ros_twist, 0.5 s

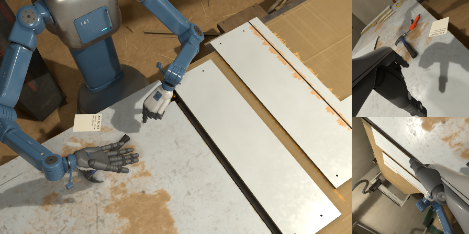R 840 -195 420, 7 91 41, 17 39 -90, 40, tips 79 147 105, 37 200 143, 6 218 145, -25 206 138, -56 171 126. L 625 57 108, -1 0 -100, -16 99 0, 97, tips 21 15 175, 22 -143 178, 9 -62 106, -14 -57 94, -30 -55 85. Camera 1475 -268 1768, -41 21 -89, 53 85 -5

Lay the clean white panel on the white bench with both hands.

right_twist: {linear: {x: 0.063, y: 0.150, z: -0.060}, angular: {x: -0.03, y: -0.10, z: -0.11}}
right_gripper: {position: 0.040}
right_thumb: {thumb_x: 0.000, thumb_y: 0.000, thumb_z: 0.000}
right_index: {index_x: 0.000, index_y: 0.000, index_z: 0.000}
right_middle: {middle_x: 0.000, middle_y: 0.000, middle_z: 0.000}
right_ring: {ring_x: 0.000, ring_y: 0.000, ring_z: 0.000}
right_little: {little_x: 0.000, little_y: 0.000, little_z: 0.000}
left_twist: {linear: {x: 0.141, y: 0.193, z: 0.027}, angular: {x: 0.00, y: 0.00, z: 0.59}}
left_gripper: {position: 0.097}
left_thumb: {thumb_x: 0.000, thumb_y: 0.000, thumb_z: 0.000}
left_index: {index_x: 0.000, index_y: 0.000, index_z: 0.000}
left_middle: {middle_x: 0.000, middle_y: 0.000, middle_z: 0.000}
left_ring: {ring_x: 0.000, ring_y: 0.000, ring_z: 0.000}
left_little: {little_x: 0.000, little_y: 0.000, little_z: 0.000}
